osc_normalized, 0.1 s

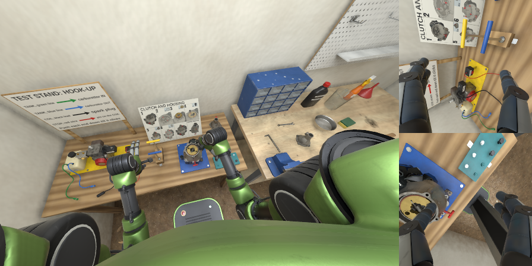R 405 -134 1012, -14 -13 -98, -72 -67 19, 110, tips 0 -64 145, 12 63 147, -12 63 147. L 447 248 1077, 76 5 -64, -64 -5 -76, 126, tips 0 75 145, 12 -74 147, -12 -74 147. Base. Head -12 58. Camera 100 -13 1763, 52 -11 -85, -21 -98 0

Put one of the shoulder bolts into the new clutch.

[-0.030, -0.112, -0.081, 0.022, -0.020, -0.030, -0.44, 0.000, 0.034, 0.000, 0.000, -0.039, -0.001, 0.000, -0.033, 0.000, 0.000, 0.000, 0.000, 0.000, 0.000, 0.000, -1.00, 0.000, 0.000, 0.000, 0.000, 0.000, 0.000, 0.000, 0.000, 0.000, 0.000, 0.000, 0.000, 0.000, 0.000]
